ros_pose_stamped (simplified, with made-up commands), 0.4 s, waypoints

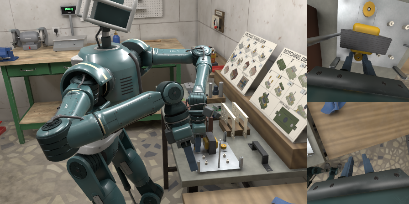R 444 -354 1052, 33 -11 -94, 31 -93 21, 27. L 389 15 880, 0 1 -100, 35 -94 -1, 28. Base. Camera 576 -1027 1524, -31 87 -38, 95 32 -4
right_pose: {position: {x: 0.4440, y: -0.3537, z: 1.0520}, orientation: {x: 0.969, y: 0.174, z: 0.153, w: 0.082}}
right_gripper: {position: 0.0273}
left_pose: {position: {x: 0.3892, y: 0.0148, z: 0.8805}, orientation: {x: -0.984, y: -0.180, z: -0.002, w: 0.003}}
left_gripper: {position: 0.0283}
base: {forward: 0.0000, left: 0.0000, turn_left: 0.000}

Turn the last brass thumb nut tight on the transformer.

right_pose: {position: {x: 0.4440, y: -0.3538, z: 1.0519}, orientation: {x: 0.969, y: 0.174, z: 0.153, w: 0.082}}
left_pose: {position: {x: 0.3893, y: 0.0145, z: 0.8759}, orientation: {x: -0.961, y: -0.275, z: -0.003, w: 0.001}}
left_gripper: {position: 0.0163}
base: {forward: -0.0001, left: 0.0000, turn_left: 0.000}
